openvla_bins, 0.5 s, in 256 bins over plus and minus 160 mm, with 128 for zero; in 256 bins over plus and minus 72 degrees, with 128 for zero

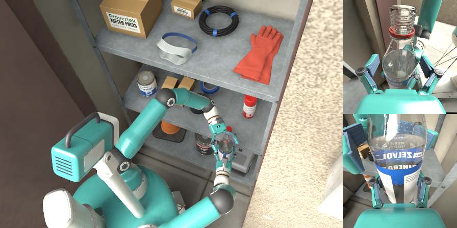R 271 170 1673, 19 -80 58, 98 10 -19, 67. L 265 165 1601, 36 89 -29, -93 35 -8, 96. Camera 2299, -12 -50 -86

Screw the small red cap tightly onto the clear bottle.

128 128 128 128 128 128 170 112 83 161 132 124 128 255
